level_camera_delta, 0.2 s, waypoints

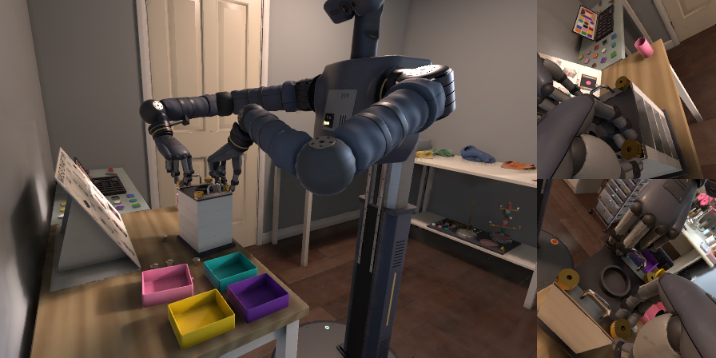R -254 243 848, 0 100 0, 78 0 -62, 19, tips 14 30 123, 23 64 125, 6 63 124, -10 40 63, -21 39 57. L -108 244 814, 1 100 -1, 78 -1 -62, 19, tips 16 -31 124, 23 -65 125, 6 -64 124, -10 -40 63, -21 -39 58. Base. Camera 437, 1 26 97, 100 -3 0

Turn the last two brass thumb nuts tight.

R501500501499549499484t503509497i499495499m501498499r500500498l500500498 L499499501501549501485t499493498i500504499m500502499r500500498l501499498 B500500500
